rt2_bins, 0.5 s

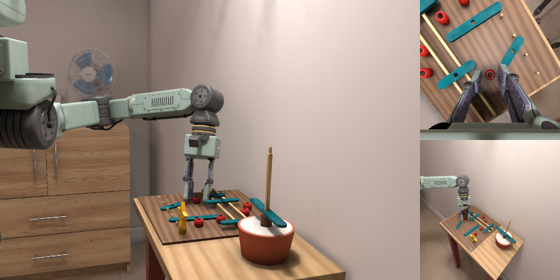R 621 41 26, -15 -26 -96, -87 50 0, 34. Base. Camera 392 -959 353, 25 95 -18, 97 -25 3

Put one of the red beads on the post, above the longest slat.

0 128 128 128 128 128 128 224 128 128 128
